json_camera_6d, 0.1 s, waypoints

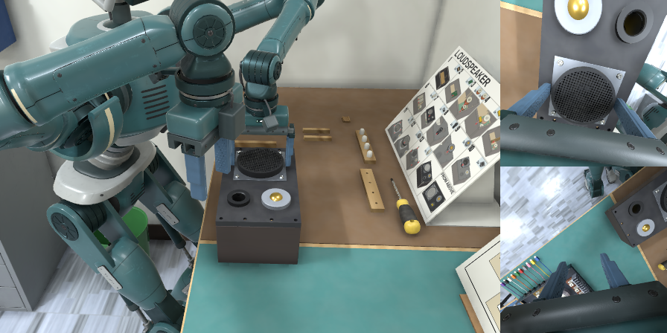R -53 14 589, 0 82 58, 42 -52 74, 56. L 22 -16 942, 0 83 56, -100 -2 3, 110. Base. Camera 656, 0 -82 -57
{"right": {"position": [-0.053, 0.014, 0.589], "rotation": [-0.906, -0.246, 0.345, 0.424, -0.523, 0.739], "gripper": 0.056}, "left": {"position": [0.022, -0.016, 0.942], "rotation": [-0.039, 0.563, -0.826, -0.999, -0.020, 0.033], "gripper": 0.110}, "base": [0.000, 0.000, 0.000]}

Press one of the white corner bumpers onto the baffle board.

{"right": {"position": [-0.053, 0.014, 0.589], "rotation": [-0.905, -0.248, 0.345, 0.425, -0.531, 0.733], "gripper": 0.056}, "left": {"position": [0.022, -0.031, 0.932], "rotation": [-0.033, 0.561, -0.827, -0.999, -0.015, 0.029], "gripper": 0.110}, "base": [0.000, 0.001, 0.000]}
